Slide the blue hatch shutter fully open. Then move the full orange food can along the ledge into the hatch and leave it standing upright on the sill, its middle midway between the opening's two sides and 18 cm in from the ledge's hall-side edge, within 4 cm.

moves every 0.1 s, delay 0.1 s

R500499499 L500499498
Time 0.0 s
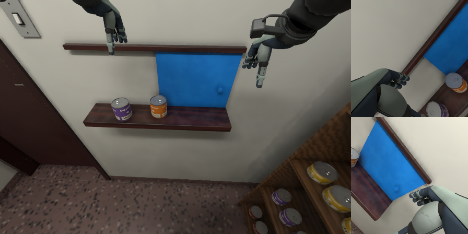C545 R551548335500600499505501600080t513490603i518589604m503590605r489590602e580511252 L461535354500600500495500400081t513510603i518411604m503411605r489410602e443509265

R501502501501498498500
R502507504502495496500
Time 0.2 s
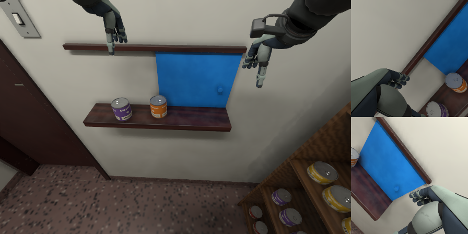C545 R551548336501600499504501600080t513490603i518589604m503590605r489590602e579511252 L461534354500600500495500400081t513510603i518411604m503411605r489410602e444509265

R504514508504492493500 L499500499
R506519512505489491500
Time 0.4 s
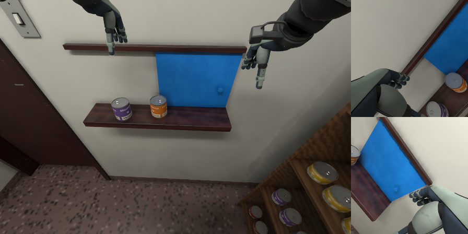C545 R553551338506600503498497600080t513490603i518589604m503590605r489590602e581512253 L461534354500600500495500400081t513510603i518411604m503411605r489410602e444509265

R507522514505486489500 L500500499
R507522515506486488500
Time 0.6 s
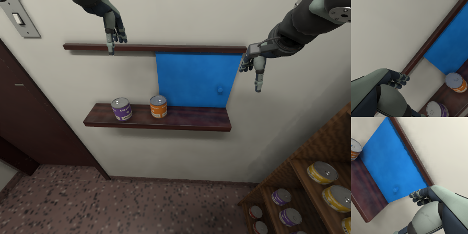C545 R554556341514599507487495599080t513490603i518589604m503590605r489590602e584514254 L461535354500600500495500400081t513510603i518411604m503411605r489410602e443509265

R507522514506486489500
R507523514506486489500
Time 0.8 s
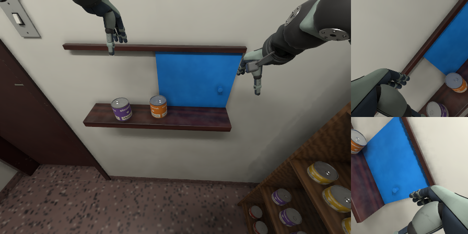C545 R556561345521597513476492597080t513490603i518589604m503590605r489590602e586515255 L461535354500600500495500400081t513510603i518411604m503411605r489410602e444509265

R507522514506486489500
R508523514506486488500
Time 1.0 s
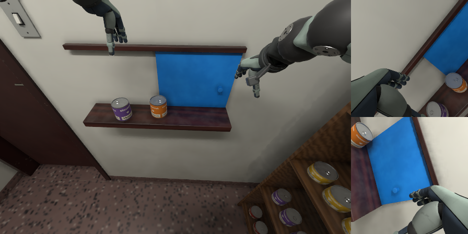C545 R557564348526595518468490594080t513490603i518589604m503590605r489590602e587516256 L461535354500600500495500400081t513510603i518411604m503411605r489410602e443509265

R508522514506486488500
R507523514506486489500
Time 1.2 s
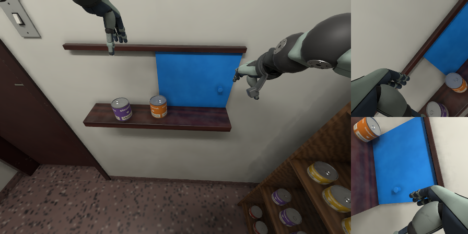C545 R559569351532591526457490590080t513490603i518589604m503590605r489590602e589518257 L461535354500600500495500400081t513510603i518411604m503411605r489410602e443509265

R507523514506486489500
R508523514506486489500
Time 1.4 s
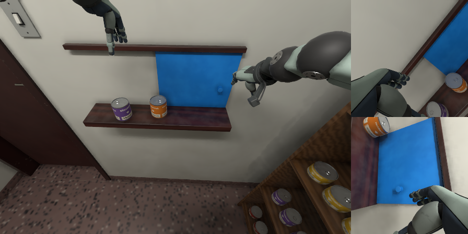C545 R562576356537586535445490583080t513490603i518589604m503590605r489590602e592522260 L461535354500600500495500400081t513510603i518411604m503411605r489410602e443509265

R508522514506486489500
R508522514506486489500e512517512
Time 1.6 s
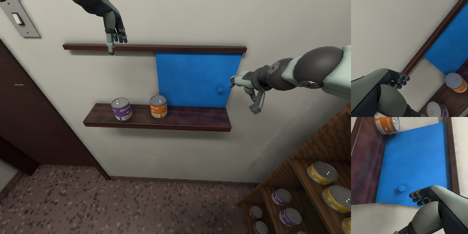C545 R564580359540581543436492576080t513490603i518589604m503590605r489590602e595524262 L461535354500600500495500400081t513510603i518411604m503411605r489410602e443509265

R508523514506485488500
R508523514506486488500
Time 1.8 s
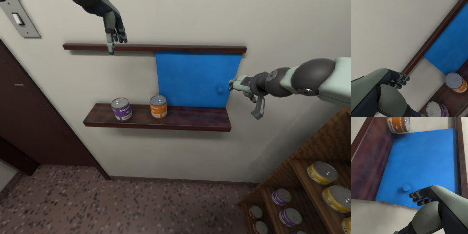C545 R565584362541577548429494570080t513490603i518589604m503590605r489590602e596526263 L461535354500600500495500400081t513510603i518411604m503411605r489410602e443509265

R507519512506488490500
R505514509504490493500
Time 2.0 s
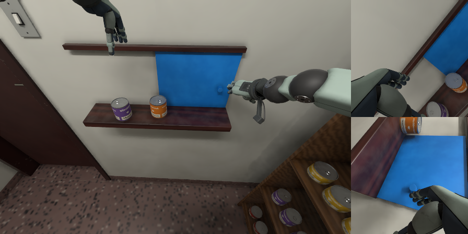C545 R567589365543571556422498563080t513490603i518589604m503590605r489590602e598530265 L461534354500600500495500400081t513510603i518411604m503411605r489410602e443509265

R502508505503494495500
R500503501
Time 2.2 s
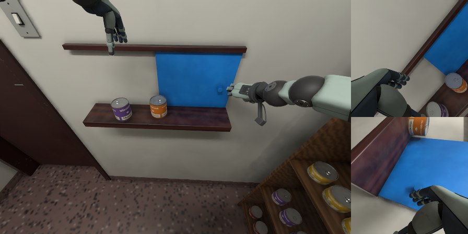C545 R568592367542567561418500557080t513490603i518589604m503590605r489590602e600532267 L461534354500600500495500400081t513510603i518411604m503411605r489410602e443509264

hold
hold
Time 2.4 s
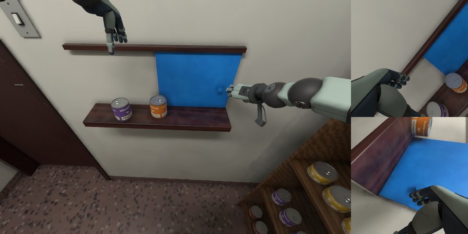C545 R568592368542567561418500557080t513490603i518589604m503590605r489590602e600532267 L461534354500600500495500400081t513510603i518411604m503411605r489410602e443509265

R499499499
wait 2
R499499498
hold
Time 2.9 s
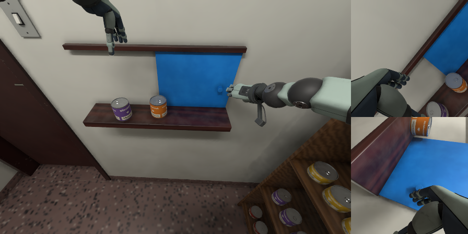C545 R568592368542567561418500557080t513490603i518589604m503590605r489590602e600533267 L461535354500600500495500400081t513510603i518411604m503411605r489410602e443509265

hold
R498499499
R495501503
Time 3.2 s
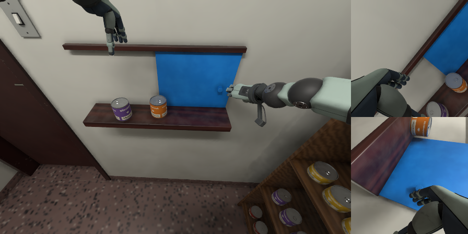C545 R568592367542567561418500557080t513490603i518589604m503590605r489590602e600532267 L461534354500600500495500400081t513510603i518411604m503411605r489410602e443509265

R492503507
R485503508500499500500
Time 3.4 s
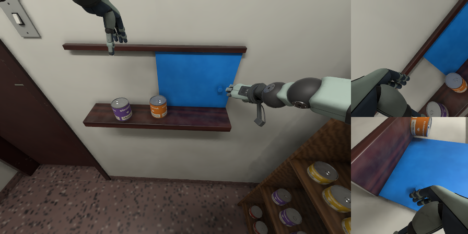C545 R567593369542567561418500557080t513490603i518589604m503590605r489590602e598533269 L461534354500600500495500400081t513510603i518411604m503411605r489410602e443509265

R477501505500498500500
R467500503500496500500
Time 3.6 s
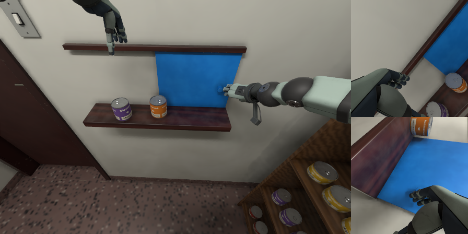C545 R563593371542567562417500556080t513490603i518589604m503588606r489590602e595532271 L461535354500600500495500400081t513510603i518411604m503411605r489410602e443509265

R458500503500494500500
R452499504500493500500m500504499e477499518
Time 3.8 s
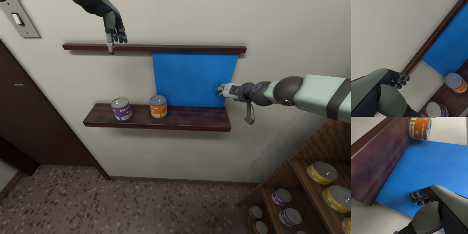C545 R556593371539567563415500553080t513490603i518589604m503586606r489590602e591531275 L461534354500600500495500400081t513510603i518411604m503411605r489410602e443509265

R448499504500492500500m500505499e475500519
R447500504500492500500e472500518
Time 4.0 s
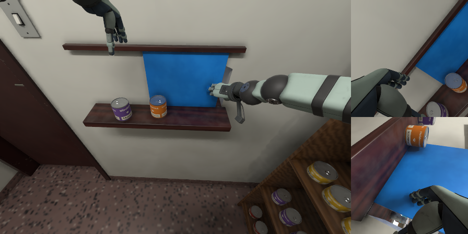C545 R545593372536567565413500549080t513490603i518589604m504586606r489590602e586531278 L461534354500600500495500400081t513510603i518411604m503411605r489410602e443509265

R448500504500492500500m500506499e470501518
R449499503500492499500m499506499e470502517
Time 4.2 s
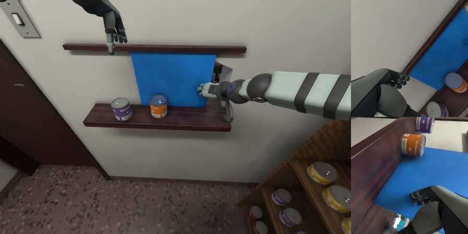C545 R537593373533567566410500544080t513490603i518589604m504587606r489590602e583531280 L461535354500600500495500400081t513510603i518411604m503411605r489410602e443509265

R449499504500492500500
R448499504500492500500m499505499
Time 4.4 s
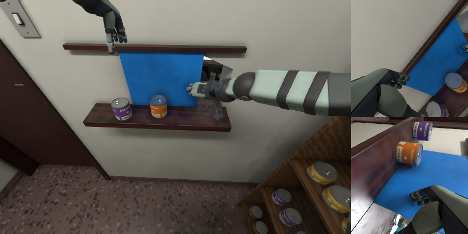C545 R526593374529567568408500539080t513490603i518589604m504588605r489590602e577531283 L461535354500600500495500400081t513510603i518411604m503411605r489410602e443509265

R449499504500492500500m499505499
R450499504500492500500
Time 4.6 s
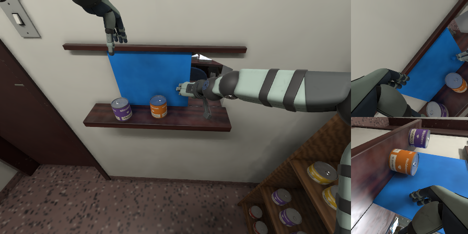C545 R512594376524567570405500532080t513490603i518589604m503589605r489590602e566532288 L461535354500600500495500400081t513510603i518411604m503411605r489410602e443509265

R453499503501492500500
R463499502501494500500
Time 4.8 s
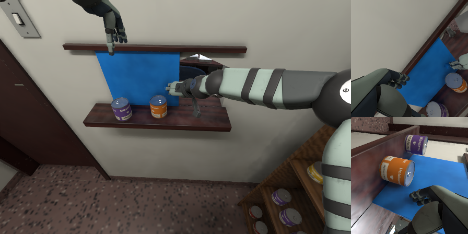C545 R501594377520567571404500526080t513490603i518589604m503590605r489590602e559533290 L461535354500600500495500400081t513510603i518411604m503411605r489410602e443509264

R473499501500496500500
R483499500e488508506
